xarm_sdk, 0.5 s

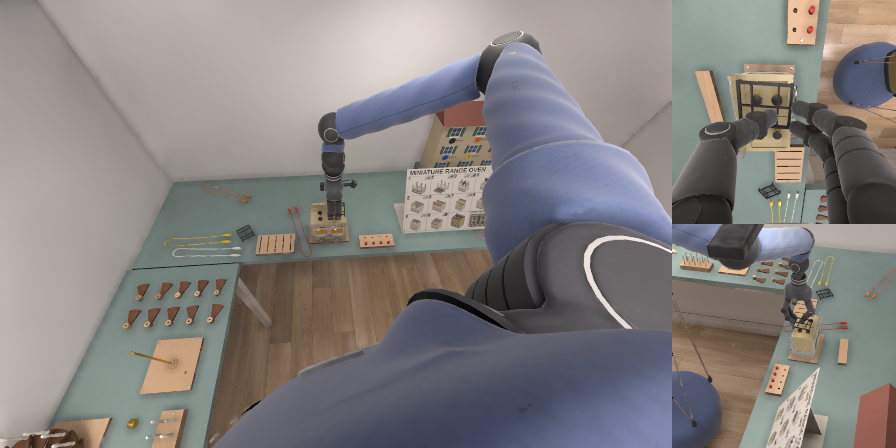R 683 -348 187, -2 1 -100, -89 46 2, 16, tips 0 -20 177, 15 18 179, -15 18 179. Base. Camera 122 -44 937, 53 -29 -79, -49 -87 0
arm.set_servo_cartesian([682.6, -347.5, 187.2, 178.7, -0.3, -117.6])
arm.set_gripper_position(87)
arm.move_thumb(0.0, -19.8, 177.0)
arm.move_index(15.2, 18.4, 178.8)
arm.move_middle(-15.2, 18.1, 178.9)
base.move(0.0, 0.0, 0.0)

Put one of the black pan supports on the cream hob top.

arm.set_servo_cartesian([685.9, -344.0, 162.8, 178.2, -0.3, -114.3])
arm.set_gripper_position(3)
arm.move_thumb(0.0, -13.4, 175.0)
arm.move_index(15.2, 13.5, 177.4)
arm.move_middle(-15.2, 13.2, 177.5)
